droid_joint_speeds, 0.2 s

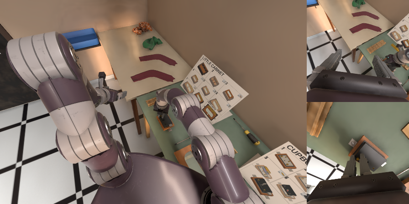R joints -37 73 9 55 -1 43 -144, 481 126 54, 0 -1 -100, 3 -100 1, 16. L joints 44 7 17 138 128 36 14, 396 366 311, 75 7 -66, 5 -100 -5, 94. Torso joints 795. Base. Camera 12 26 861, 56 19 -81, 32 -95 0

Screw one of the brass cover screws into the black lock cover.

[0.01, 0.00, 0.00, 0.00, 0.03, 0.00, -0.04, 0.83, 0.00, 0.00, 0.00, 0.00, 0.00, 0.00, 0.00, 0.00, 0.000, 0.000, 0.000, 0.00]
